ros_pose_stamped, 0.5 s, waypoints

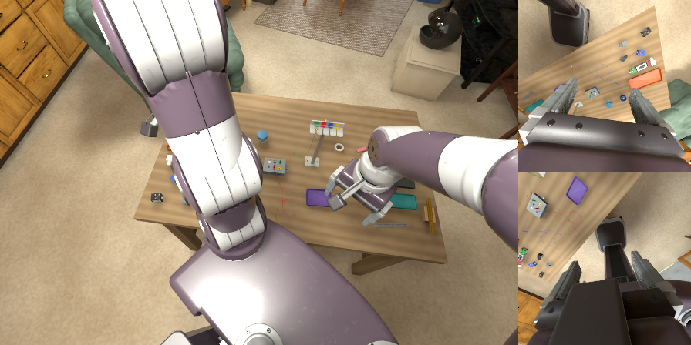R 282 51 459, 0 0 -100, 0 -100 0, 94. L 143 439 466, 0 0 -100, 0 100 0, 94. Camera -13 48 995, 34 34 -88, 70 -71 0
right_pose: {position: {x: 0.2816, y: 0.0511, z: 0.4594}, orientation: {x: 1.000, y: 0.000, z: 0.000, w: 0.001}}
right_gripper: {position: 0.0940}
left_pose: {position: {x: 0.1429, y: 0.4388, z: 0.4658}, orientation: {x: 0.000, y: -1.000, z: 0.001, w: 0.000}}
left_gripper: {position: 0.0940}

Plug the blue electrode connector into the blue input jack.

right_pose: {position: {x: 0.2819, y: 0.0510, z: 0.4599}, orientation: {x: 1.000, y: 0.000, z: 0.000, w: 0.001}}
left_pose: {position: {x: 0.1570, y: 0.4464, z: 0.4382}, orientation: {x: -0.060, y: -0.997, z: -0.036, w: 0.025}}
